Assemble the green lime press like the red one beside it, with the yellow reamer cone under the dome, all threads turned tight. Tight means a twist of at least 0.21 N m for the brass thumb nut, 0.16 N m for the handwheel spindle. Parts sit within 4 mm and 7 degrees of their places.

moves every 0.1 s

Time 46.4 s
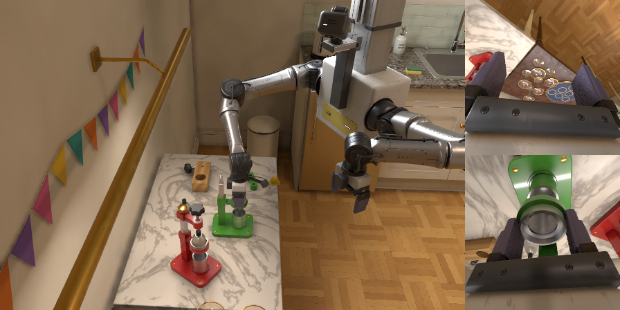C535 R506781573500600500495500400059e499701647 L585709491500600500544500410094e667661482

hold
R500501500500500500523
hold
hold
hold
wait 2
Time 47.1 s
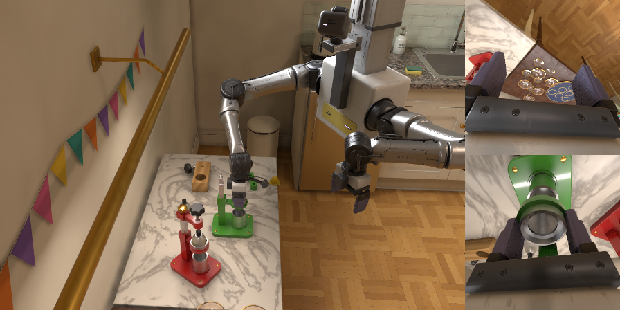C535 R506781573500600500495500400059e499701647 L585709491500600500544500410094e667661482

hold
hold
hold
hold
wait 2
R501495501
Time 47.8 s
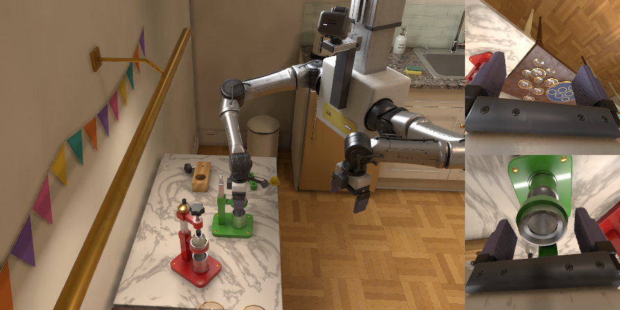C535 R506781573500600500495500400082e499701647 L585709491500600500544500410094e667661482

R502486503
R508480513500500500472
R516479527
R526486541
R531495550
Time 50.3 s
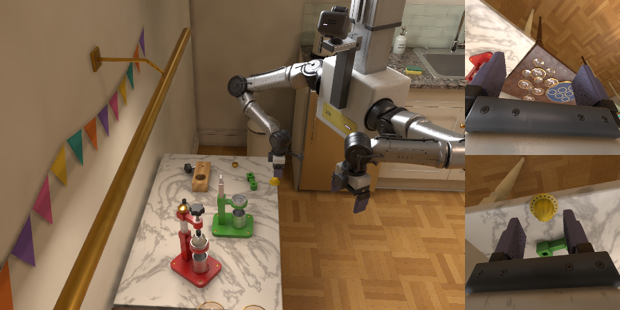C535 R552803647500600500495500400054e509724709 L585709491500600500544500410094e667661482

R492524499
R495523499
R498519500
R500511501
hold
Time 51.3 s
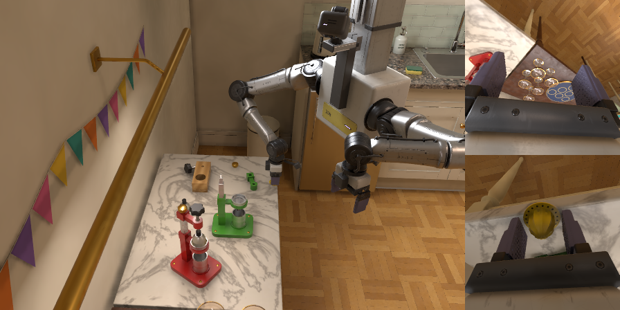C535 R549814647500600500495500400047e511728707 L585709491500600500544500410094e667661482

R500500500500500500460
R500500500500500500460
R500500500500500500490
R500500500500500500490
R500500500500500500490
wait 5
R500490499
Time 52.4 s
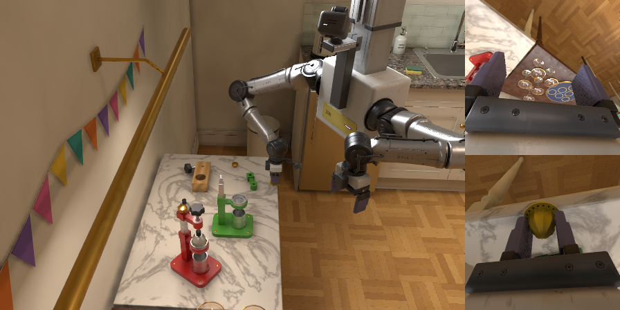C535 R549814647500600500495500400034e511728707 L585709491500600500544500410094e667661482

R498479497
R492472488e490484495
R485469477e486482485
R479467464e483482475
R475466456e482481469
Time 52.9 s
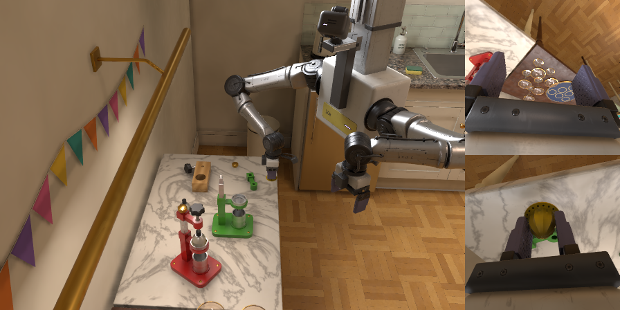C535 R544800638500600500495500400034e505720702 L585709491500600500544500410094e667661482

R472466453e482478465
R471465453e484476465
R472466453e486477467
R472467453e489478466
R472468452
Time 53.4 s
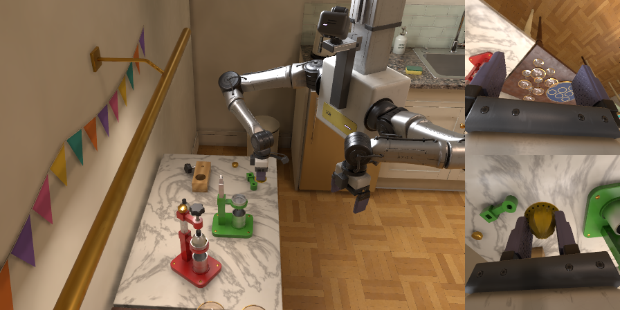C535 R528781612500600500495500400034e498709684 L585709491500600500544500410094e667661482

R471468451
R471471450
R470475449
R470483449
R471491451
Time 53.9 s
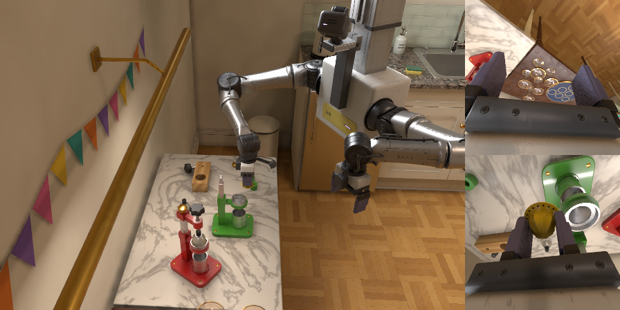C535 R513768585500600501495501400034e496701664 L585709491500600500544500410094e667660482

R476500459
R482506469
R488511481
R493512489
R497509495
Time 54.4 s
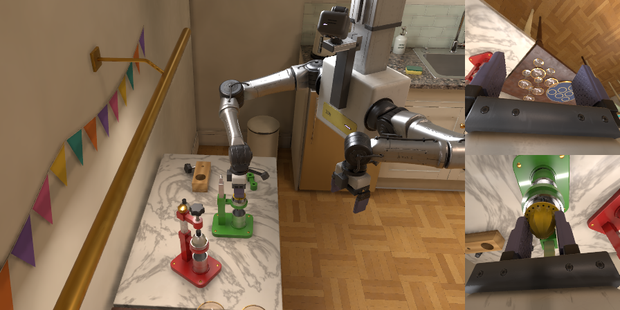C535 R506771573500600500495500400034e499704651 L585709491500600500544500410094e667661482

hold
hold
R499500501
R499501501
R499505500
R500509500
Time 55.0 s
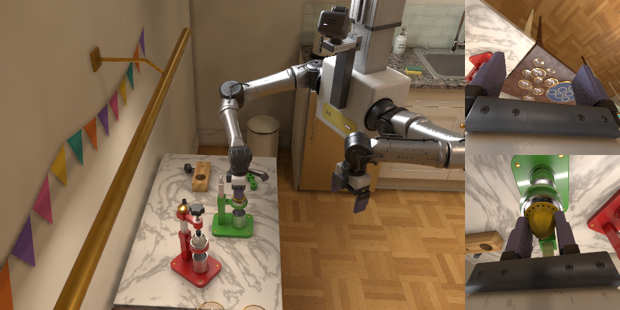C535 R506773573500600500495500400034e499705651 L585709491500600500544500410094e667661482

R500511500
R500511501
hold
R500502500
hold
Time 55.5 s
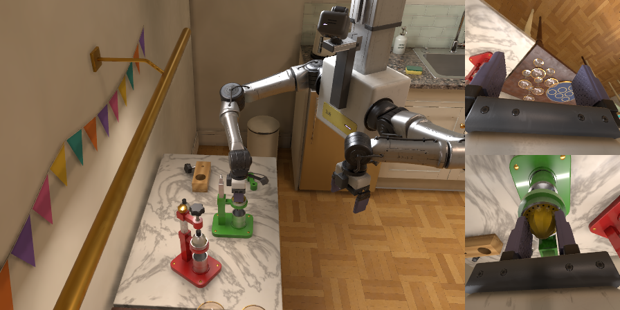C535 R506777573500600500495500400034e499707651 L585709491500600500544500410094e667661482

hold
R500500500500500500520
hold
hold
hold
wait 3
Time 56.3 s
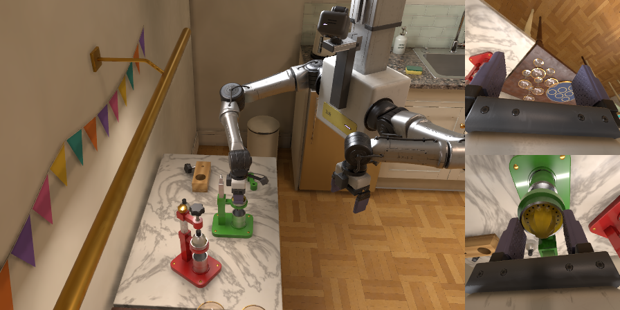C535 R506777573500600500495500400054e499707651 L585709491500600500544500410094e667661482

hold
R500499500
R500491500
R501482502
R505476512500500500497
R509477524
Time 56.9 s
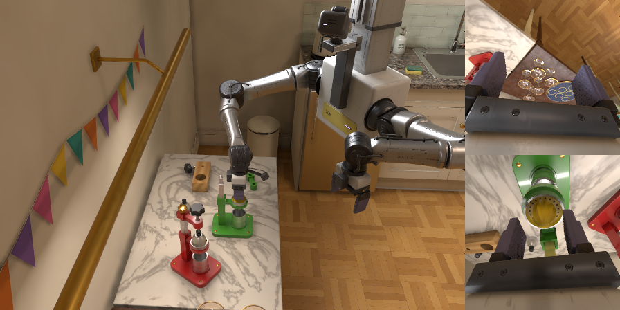C535 R507771574500600500495500400054e498704653 L585709491500600500544500410094e667661482

R505485537e493487534
R494496542e494490542
R474509536
R458520525500500499500
R449526516
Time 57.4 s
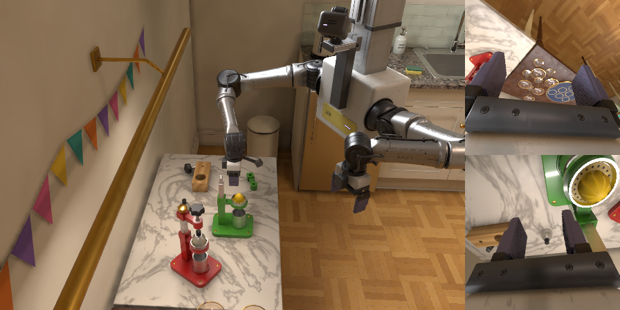C535 R501770591500600500495500400051e496701670 L585709491500600500544500410094e667661482

R446527511
R445528509
R446528508
R446528507
R446527506
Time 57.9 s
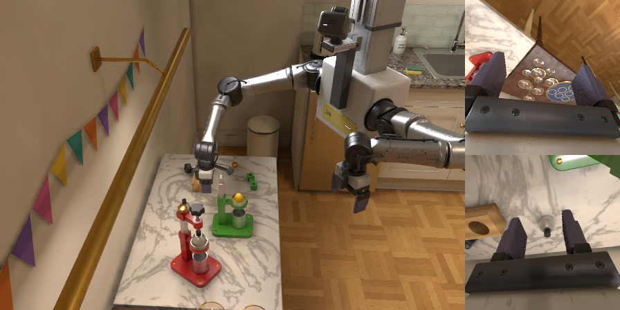C535 R471785597501600500495500400051e497709668 L585709491500600500544500410094e667661482

R451525506
R458523505
R468517503
R479511502
R489505500
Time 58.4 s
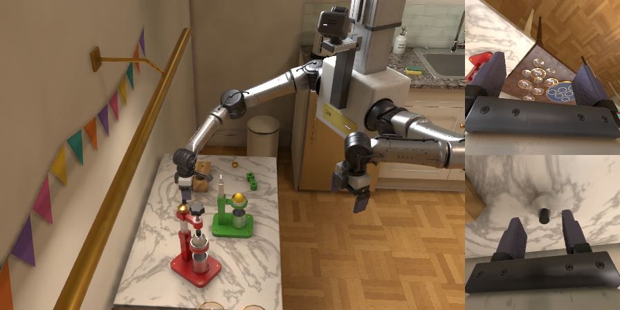C535 R451795599501600500495500400051e501718656 L585709491500600500544500410094e667661482

R496502500
hold
hold
R497506500500500500490
R493513500
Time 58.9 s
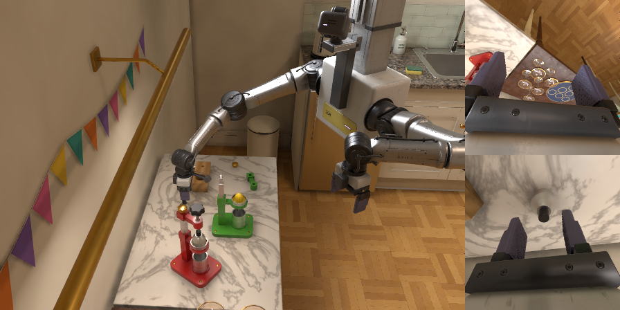C535 R449796599500600500495500400051e502719654 L585709491500600500544500410094e667661482

R493519500
R495521500
R497519500500500501500
R499516500
R500509500
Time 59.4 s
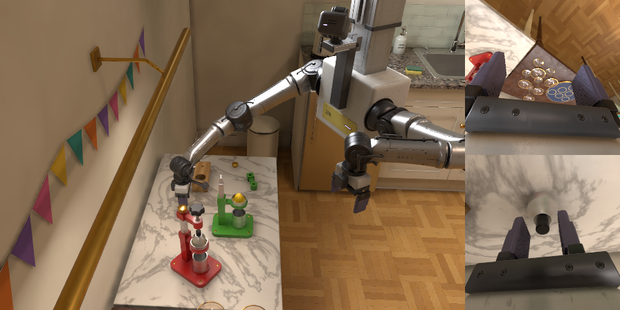C535 R447806599500600500495500400041e507726643 L585709491500600500544500410094e667661482

R500504500
hold
R499499500500500500460
hold
hold
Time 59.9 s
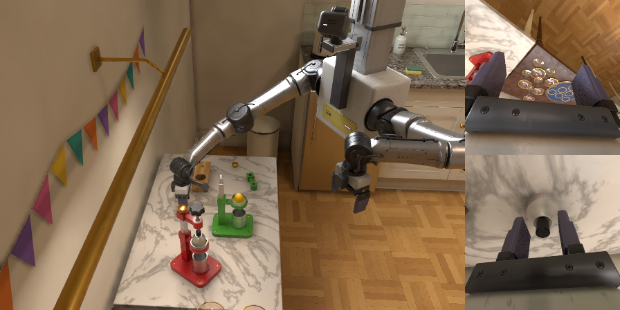C535 R447807600500600500495500400041e508727642 L585709491500600500544500410094e667661482

hold
hold
hold
hold
hold
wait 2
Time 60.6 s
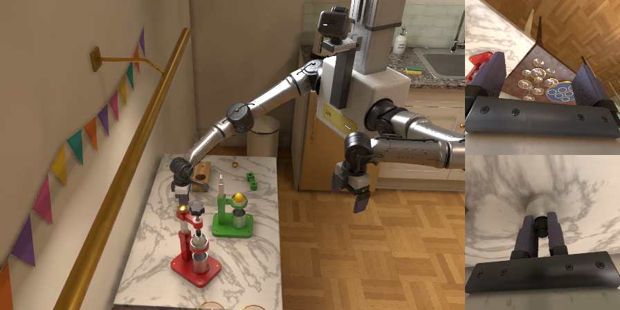C535 R447807599500600500495500400017e508726642 L585709491500600500544500410094e667661482

R501490499
R503480499
R511472500
R521470501
R534468500
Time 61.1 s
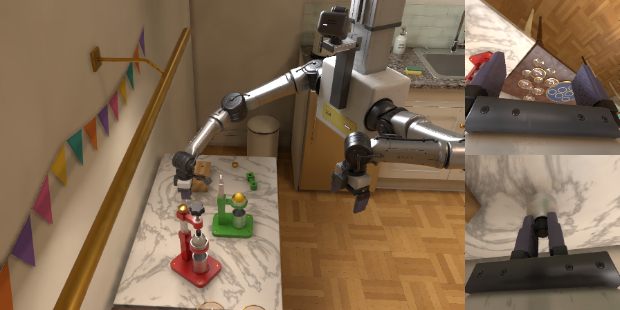C535 R452797599499600500495500400017e501718656 L585709491500600500544500410094e667661482

R543465498
R549462497
R552461497
R554461497e495473521
R554461494
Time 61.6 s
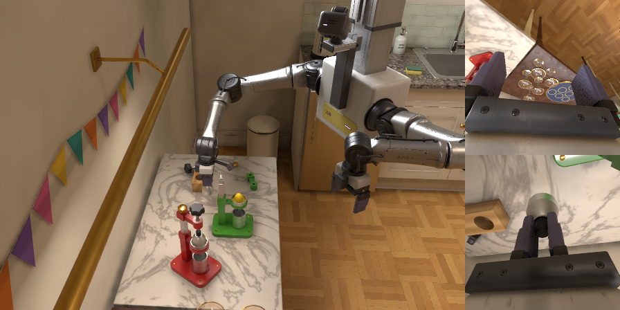C535 R476778598499600500495500400017e496705673 L585709491500600500544500410094e667661482

R553461489
R551462483
R546465472
R537472460
R526482455
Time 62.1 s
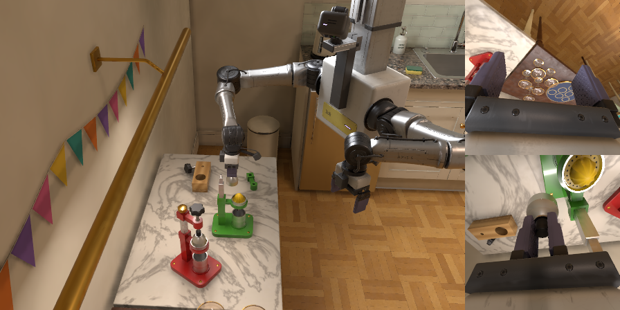C535 R501760588500600500495500400017e496696667 L585709491500600500544500410094e667661482

R516490458
R509498469
R505504480
R503506489
hold
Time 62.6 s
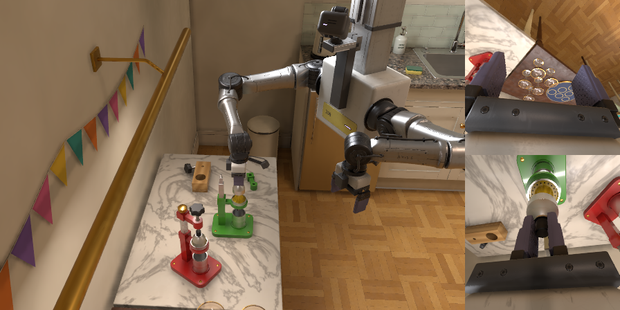C535 R506759573500600500495500400017e498696653 L585709491500600500544500410094e667661482

R500501499
hold
hold
R500508500
R500516500
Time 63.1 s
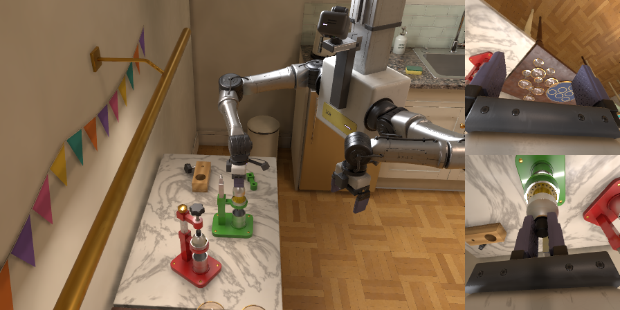C535 R506760573500600500495500400017e498697652 L585709491500600500544500410094e667661482

R500520500
R499517500
R500514500e501504498
R500511500
hold
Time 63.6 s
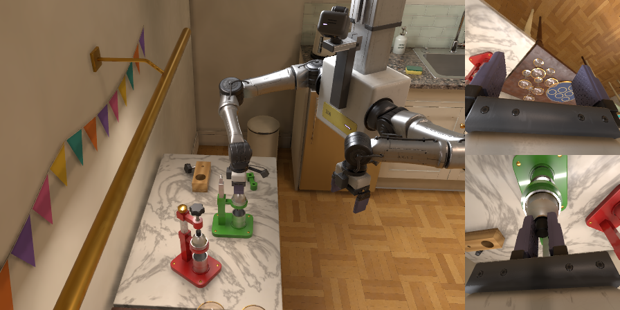C535 R506769573500600500495500400017e498701651 L585709491500600500544500410094e667660482

R500502500
hold
hold
R500500500500500500524
hold
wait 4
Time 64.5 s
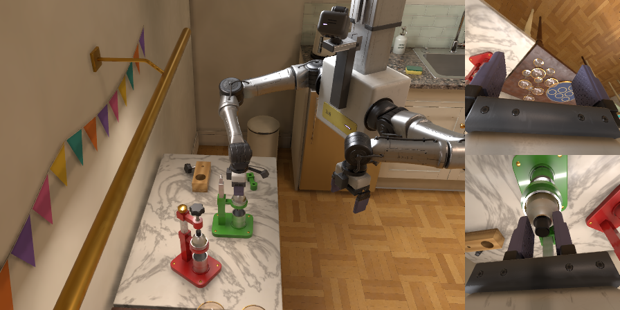C535 R506769573500600500495500400034e498701651 L585709491500600500544500410094e667661482

hold
hold
R500495501
R500485503
R503479514500503500511
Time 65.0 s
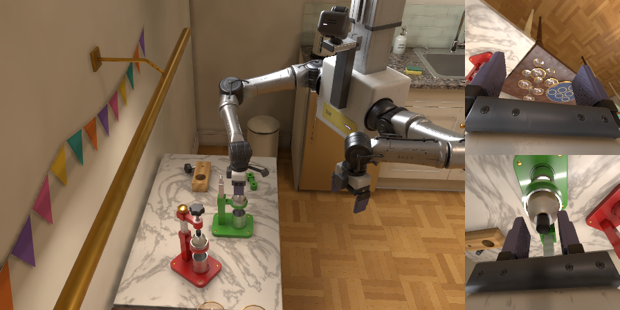C535 R506766573500600500495500400041e498700652 L585709491500600500544500410094e667661482

R508481532500509500500
R513494549500518500500
R515510558500525500500
R516524559501531499500
R515532557501534499500
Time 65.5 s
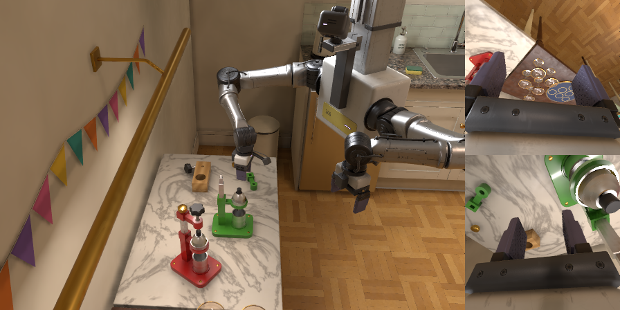C535 R511765594499600500467499406052e496699674 L585709491500600500544500410094e667661482

R514535553500535500500
R514537552500536500500
R513538551500536500500
R513540551500535500500e516521544
R513539549500532500500
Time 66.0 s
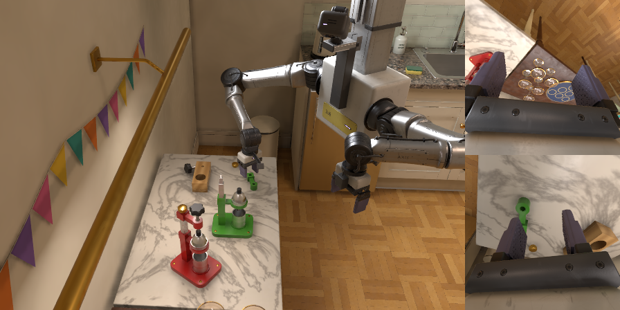C535 R519786624500600500414500449052e501711699 L585709491500600500544500410094e667661482

R512536546500527500500
R510529538500519500500
R507521528500512500500
R504512516500506500500
R502505506
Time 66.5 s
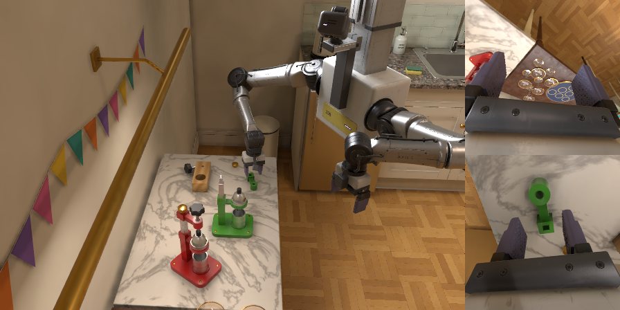C535 R523799641500600500403500478052e509717714 L585709491500600500544500410094e667661482

R500501501
hold
hold
R499506506
R497513513
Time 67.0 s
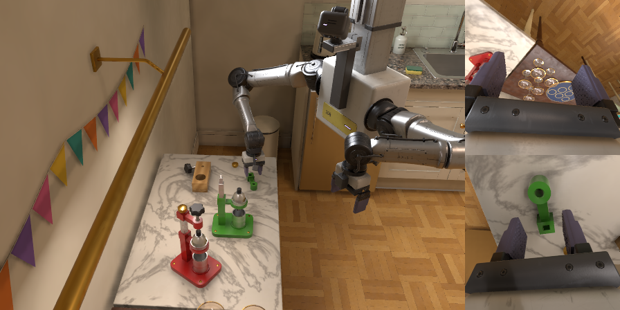C535 R523801643500600500402500478052e510717714 L585709491500600500544500410094e667661482

R496519521501501499500
R495522524
R495523521
R497524516e504504505
R498521508e501505499
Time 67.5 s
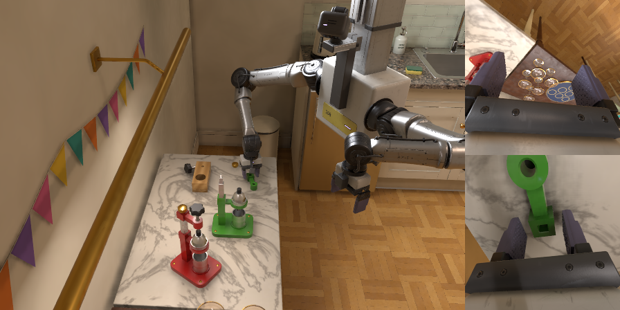C535 R521813653501600501402501479052e513719720 L585709491500600500544500410094e667661482

R499517503e500506496
R500511500
hold
hold
R500499500499500501460
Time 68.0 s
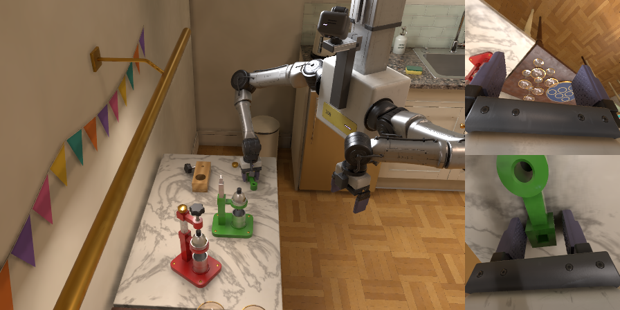C535 R520816653500600500402500479052e513721718 L585709491500600500544500410094e667661482

R500499500500500500460
R500500500500500500460
R500500500500500500460
R500500500500500500461
hold
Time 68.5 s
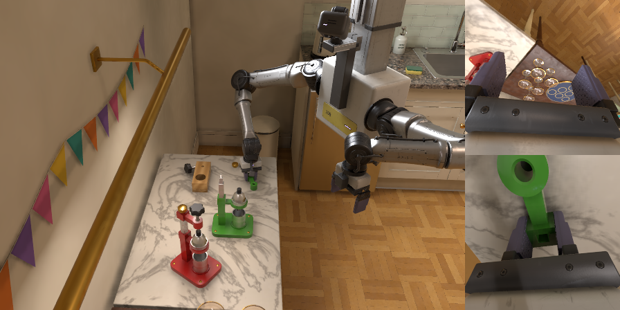C535 R520816653500600500402500479032e513721718 L585709491500600500544500410094e667661482

hold
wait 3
R500490499
R499479497
R495469489500498500500
R491463480499495500500
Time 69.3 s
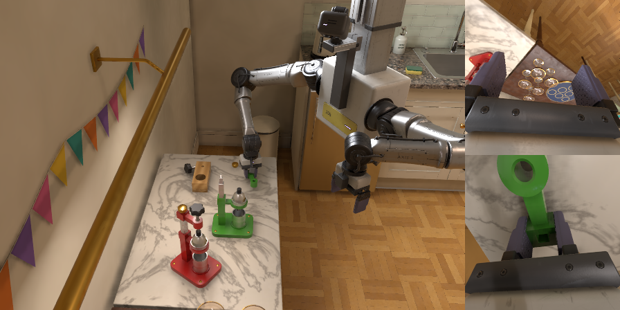C535 R520809652500600501402500478032e513718719 L585709491500600500544500410094e667661482

R486458468499489500500
R483456461500484500500e480480475
R482454457500480500500
R482455457500477500500
R482455457500475500500
